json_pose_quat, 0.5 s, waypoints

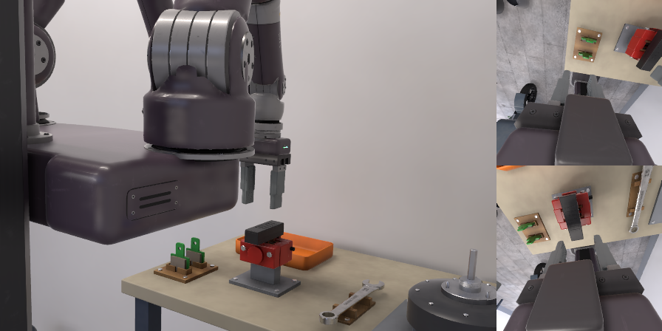R 452 -26 187, -1 -1 -100, 0 -100 1, 55. L 420 176 221, 1 -1 -100, 1 -100 1, 36. Base. Camera -443 -603 427, 81 56 -16, 57 -82 4
{"right": {"position": [0.452, -0.026, 0.187], "rotation": [0.004, 1.000, 0.000, -0.005], "gripper": 0.055}, "left": {"position": [0.420, 0.176, 0.221], "rotation": [0.004, 1.000, 0.004, 0.005], "gripper": 0.036}, "base": [0.000, 0.000, 0.000]}

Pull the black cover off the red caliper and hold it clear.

{"right": {"position": [0.472, -0.007, 0.157], "rotation": [-0.002, 1.000, 0.000, -0.002]}, "left": {"position": [0.421, 0.178, 0.220], "rotation": [0.002, 1.000, 0.004, 0.005]}}
